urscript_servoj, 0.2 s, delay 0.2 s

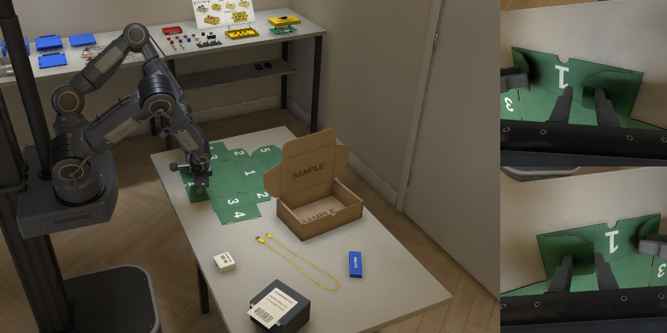R joints 3 52 3 104 5 24 -5, 454 -88 36, 0 41 -91, 1 91 41, 30. L joints 5 56 15 103 -20 23 22, 455 38 35, 0 -41 -91, 0 91 -41, 30. Torso joints 562. Base. Camera 193 -1553 1085, 25 80 -55, 95 -31 -2
servoj([0.0458, 0.9034, 0.0444, 1.8226, 0.0941, 0.4143, -0.0934]) # right
rq_move(186) # right
servoj([0.0915, 0.9793, 0.2586, 1.7917, -0.3575, 0.4046, 0.3815]) # left
rq_move(185) # left
set_torso([0.562])
set_base([0.000, 0.000, 0.0000])

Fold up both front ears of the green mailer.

servoj([-0.0296, 0.8490, -0.0078, 1.8404, 0.0820, 0.4426, -0.0417]) # right
servoj([0.0288, 0.9221, 0.2273, 1.7994, -0.3503, 0.4571, 0.4244]) # left
rq_move(186) # left
